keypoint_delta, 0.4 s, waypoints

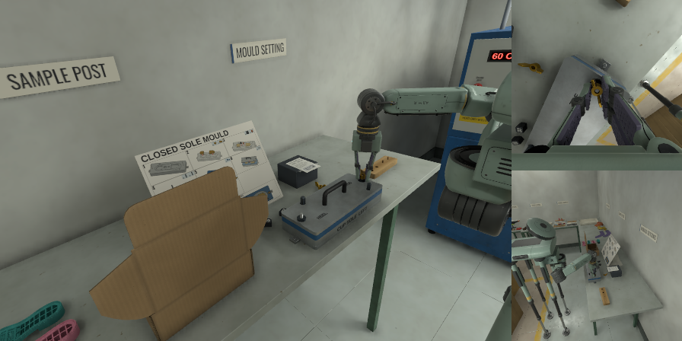R 328 445 814, -1 100 0, 95 1 -32, 16. Base. Camera 531, -4 44 90, 100 9 0

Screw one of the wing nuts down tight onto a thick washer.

R501499501497500556501500445 B500500500
